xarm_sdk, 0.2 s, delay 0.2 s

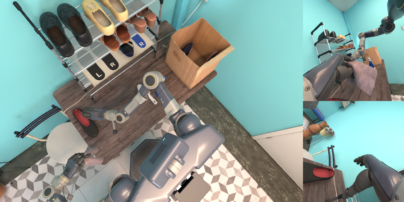R 553 100 239, 63 10 -77, 45 76 47, 96, tips 15 -12 123, 21 106 124, 4 106 125, -13 106 122, -28 101 104. L 343 290 295, -6 -78 -62, -36 60 -71, 0, tips 18 -66 116, 21 -82 126, 5 -39 121, -12 -57 120, -27 -61 109. Base. Camera 120 69 1467, 18 -24 -95, -69 -72 5
right.set_servo_cartesian([553.3, 100.4, 238.8, 148.9, 25.7, 134.9])
right.set_gripper_position(850)
right.move_thumb(14.7, -12.4, 122.9)
right.move_index(21.1, 106.0, 124.1)
right.move_middle(3.9, 106.3, 125.0)
right.move_ring(-12.7, 106.3, 121.9)
right.move_little(-27.8, 101.3, 103.9)
left.set_servo_cartesian([343.1, 290.3, 294.9, -131.2, -18.7, -168.8])
left.set_gripper_position(0)
left.move_thumb(17.8, -66.2, 115.5)
left.move_index(21.5, -82.2, 126.1)
left.move_middle(5.0, -39.0, 121.3)
left.move_ring(-12.2, -57.2, 120.5)
left.move_little(-27.5, -61.1, 109.5)
base.move(0.0, 0.0, 0.0)

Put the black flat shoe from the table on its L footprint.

right.set_servo_cartesian([559.5, 153.7, 154.4, 166.3, 35.6, 160.4])
right.move_thumb(14.8, -12.0, 122.4)
right.move_index(21.1, 106.0, 124.3)
right.move_middle(4.0, 106.5, 125.0)
right.move_ring(-12.7, 106.4, 121.8)
right.move_little(-28.4, 104.2, 102.1)
left.set_servo_cartesian([343.2, 290.1, 295.0, -131.3, -18.7, -168.8])
left.move_thumb(17.1, -63.6, 116.8)
left.move_index(20.9, -79.8, 125.9)
left.move_middle(5.0, -40.2, 122.1)
left.move_ring(-12.1, -57.6, 120.7)
